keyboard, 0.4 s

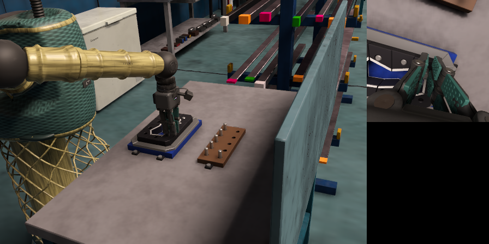R -90 605 1110, 0 100 0, -44 0 -90, 10. Base. Camera 687, -4 47 88, 100 8 0

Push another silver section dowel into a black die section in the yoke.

> f1 z15
